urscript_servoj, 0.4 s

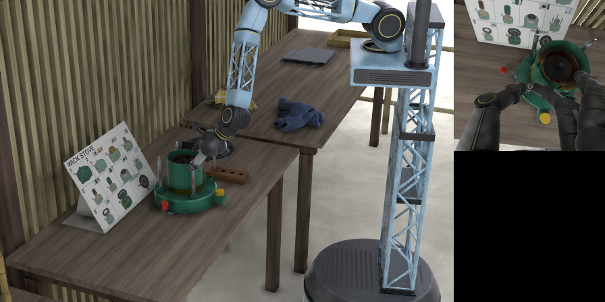R joints -20 71 29 94 70 -51 43, 735 405 205, 60 -14 -79, -17 -98 5, 7, tips 0 -17 175, 30 95 176, 0 14 177, -30 94 177. Torso joints 812. Base. Camera 246 2767 1420, 14 -89 -43, -99 -15 0
servoj([-0.3513, 1.2320, 0.4977, 1.6350, 1.2273, -0.8940, 0.7586])
rq_move(244)
set_thumb([0.000, -0.017, 0.175])
set_index([0.030, 0.095, 0.176])
set_middle([0.000, 0.014, 0.177])
set_ring([-0.030, 0.094, 0.177])
set_torso([0.812])
set_base([0.000, 0.000, 0.0000])

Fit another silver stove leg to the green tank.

servoj([-0.3544, 1.2497, 0.4917, 1.6256, 1.2139, -0.8921, 0.7700])
rq_move(255)
set_thumb([0.000, 0.004, 0.165])
set_middle([0.000, -0.019, 0.160])
